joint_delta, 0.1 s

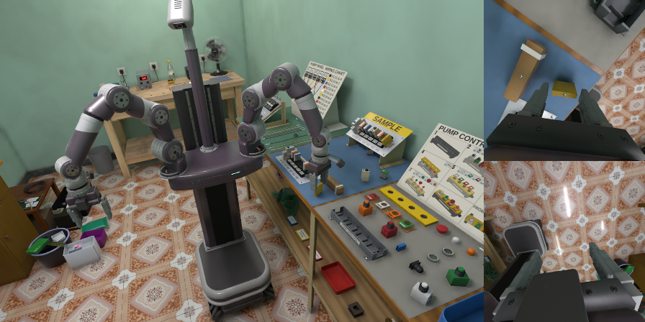R joints 60 5 32 97 0 46 -60, 241 -496 140, 0 0 -100, 0 -100 0, 94. L joints 41 12 33 110 1 25 161, 299 394 55, 0 0 -100, 38 -92 0, 59. Torso joints 644. Base. Camera 1147 -147 776, -84 21 -51, 30 95 -10

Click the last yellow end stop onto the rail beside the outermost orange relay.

L500511509497500482500500 B500500500
